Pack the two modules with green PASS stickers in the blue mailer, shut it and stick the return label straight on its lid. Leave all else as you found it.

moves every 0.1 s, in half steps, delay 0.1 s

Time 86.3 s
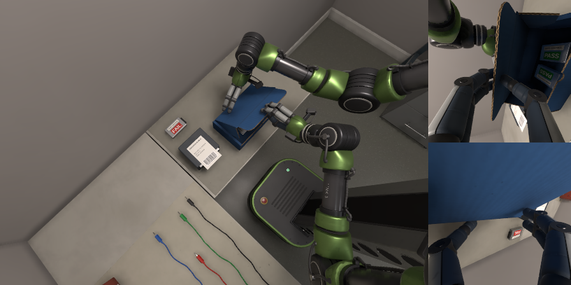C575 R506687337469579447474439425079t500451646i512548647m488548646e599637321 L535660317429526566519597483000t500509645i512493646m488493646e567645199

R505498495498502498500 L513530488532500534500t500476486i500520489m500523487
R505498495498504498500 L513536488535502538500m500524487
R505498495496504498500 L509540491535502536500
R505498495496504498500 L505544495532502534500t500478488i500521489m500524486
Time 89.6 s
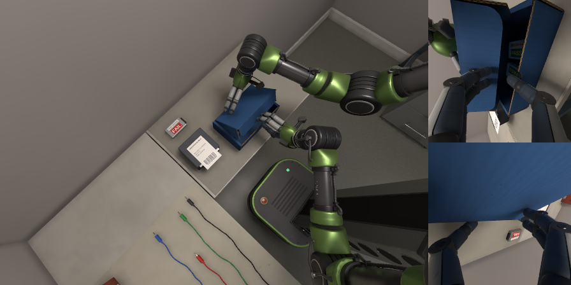C575 R507686337470580449477442422078t500452646i512548647m488548646e600638319 L537683316434544561532590471027t500521645i512477647m488477647e568646200

R505504493504496502500t500500499 L502506498491500493500i500497501
R507504491510492501500 L505514495481500480500i500498501m500498501
R509506491514488502500 L507524493477500477500m500499500
R509506491519486504500 L507530493479500476500i500499500m500501500
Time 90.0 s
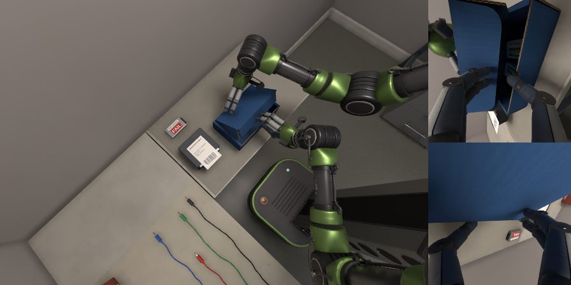C575 R507686336470581450478443421079t500452645i512548647m488548646e600638319 L537684315436548560535588467028t500521645i512476648m488476648e568646202

R511508489521486504500t500499500 L509532493484500484500i500501500
R509508489523486503500 L509530491491500489500m500502500
R509508491523486503500 L520518481495500493500i500501500
R507510491523486503500t500499501i500499500 L531502470498500496500t500499500i500502499m500503499
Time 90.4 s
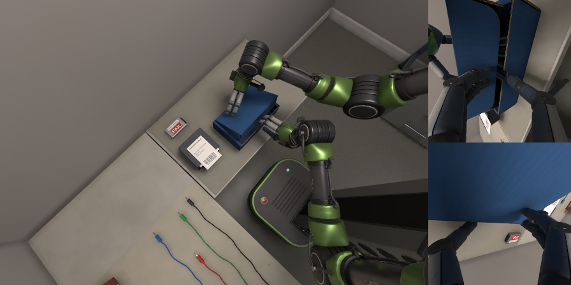C575 R508687335472585456485451414079t500452645i512549647m488548646e603639316 L539689314441560554544580459026t500521645i512478647m488478647e569647205

R507512493523488503500 L538492451500500500500t500498500i500503499m500503499
R505512493525488503500 L536488431505500505500t500492497i500508497m500508497
R509504493528488497500 L502492413512496513500t500485495i500513496m500512496
R515496490531486488500i500497500 L454496403519492520500t500501500i500499500m500499500
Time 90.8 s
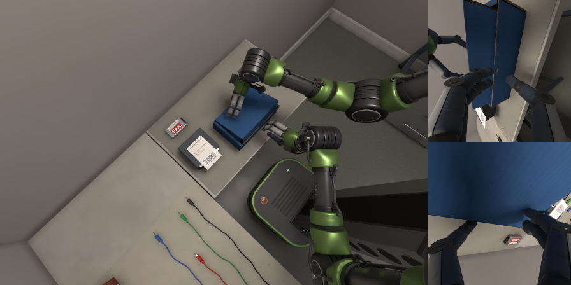C575 R508688335472589464491460409081t500450646i512550646m488548646e605641314 L543689307442560554544580459020t500519645i512482646m488482646e568645198

R523486489534484480500i500496500 L408500406521486524500t500499500i500501500m500501500
R525482487537484475500 L379500414521482528500t500507503i500495502m500495502
R527478487539482471500 L367500419521478528500
R531478486541482471500i500497501 L367502415522476530500
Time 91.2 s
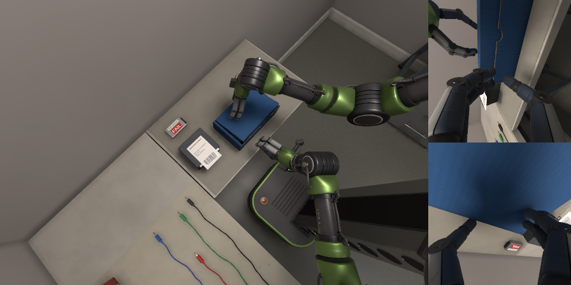C575 R511687334482596478496477403081t500450646i512549646m488548646e604641311 L532688293432548556537588470013t500515644i512485645m488485645e571640182

R545478476535484474500 L372502411520474530500i500499501m500499501
R568478462528488480500 L378502410520474532500
R575492457 L393508432515480526500
R566510462509496493500i500502500 L411514466510486519500
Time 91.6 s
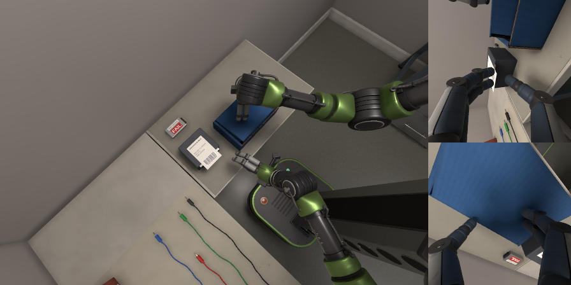C575 R517683331497600496502496400079t500450646i512545647m488548646e604641307 L511688279419530550526595485018t500518645i512483647m488483646e587636178

R545530474 L439514491
R525544487i500504500
R511540493
R506526497i500504500
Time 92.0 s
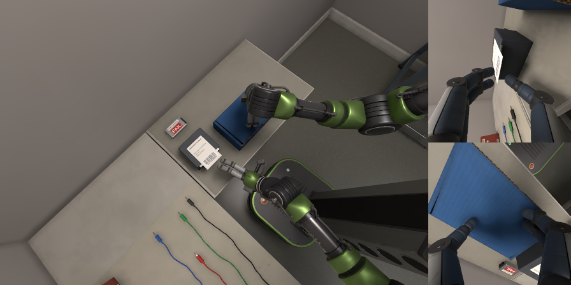C575 R525686326500600500504500400079t500450646i512545646m488548646e611643305 L499690275414521547519598490018t500518645i512483647m488483647e595637185

hold
Rt500501500i500501500
R504506500
Rt500502500
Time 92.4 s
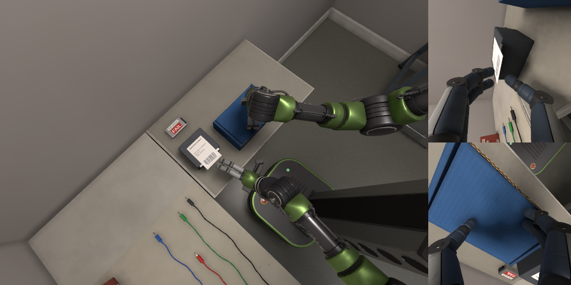C575 R525689326500600501504501400082t500449646i512549646m488548646e612644305 L498690275414521547519598490018t500518645i512483647m488483647e594637186

Rt500503500
hold
Rt500503500
L500498502
hold
Rt500504500
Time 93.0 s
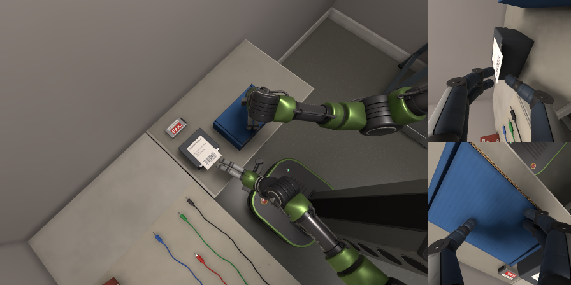C575 R525689326500600501504501400082t500450645i512549646m488548646e612644305 L498690275414521547519598490018t500518645i512483647m488483647e594638186

hold
Rt500504501
Rt500504501
L498500502
Rt500505501 L485502508
L472504516
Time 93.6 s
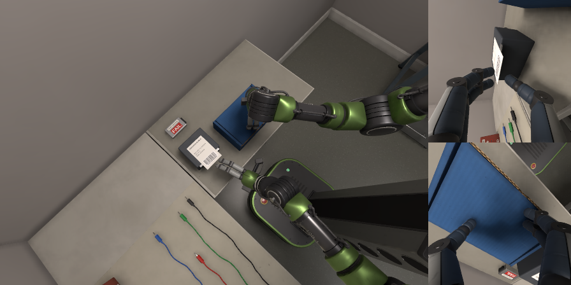C575 R525689326500600501504501400081t500450645i512549646m488548646e612644305 L498690276414521547519598490018t500518645i512483647m488483647e594638186

L462504521
L462504521t500496501i500505500m500505500
L474502515
Lt500496500i500505500m500505500
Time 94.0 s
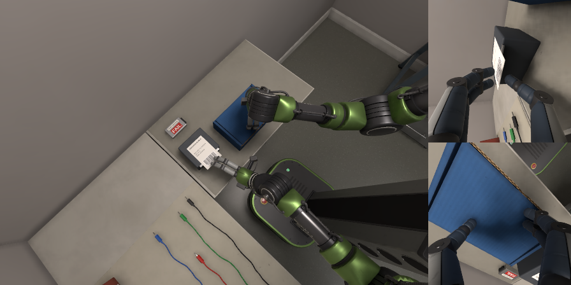C575 R525689326500600501504501400081t500450646i512549646m488548646e612644305 L493691278414521547519598490017t500517645i512484647m488484647e593640191

Lt500494500i500505500m500505500
Lt500494500i500505500m500505500
Rt500505500 Lt500495500i500505500m500505500
Lt500494500i500506500m500505500
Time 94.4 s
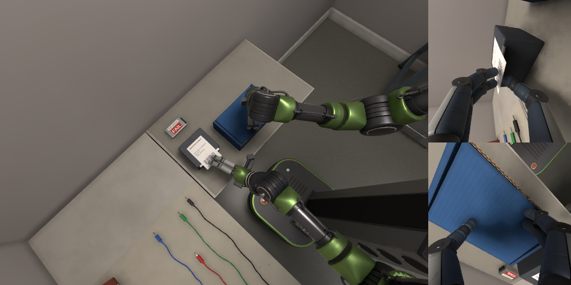C575 R525689326500600501504501400081t500450646i512549647m488548646e612644305 L491691279414521547519598490004t500511646i512490647m488490647e592641193

Lt500498499i500502499m500502499
Lt500495497i500504498m500504498
Lt500492496i500506497m500506497
R504498500t500508500i500494500m500494500 L504492498500498502500t500492496i500506497
